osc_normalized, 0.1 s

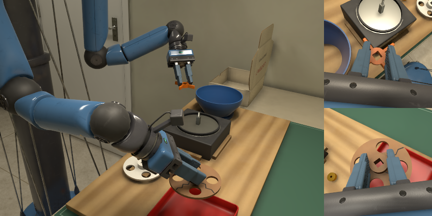R 665 -107 147, 56 55 -61, 70 -71 0, 32. L 401 293 166, 55 -50 -67, -67 -75 0, 29. Base. Camera 882 -565 557, -50 74 -46, 82 57 2

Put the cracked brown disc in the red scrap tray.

[0.028, -0.058, -0.091, -0.004, 0.001, -0.039, 1.00, 0.000, 0.000, 0.000, 0.000, 0.000, 0.000, 0.99, 0.000, 0.000, 0.000]
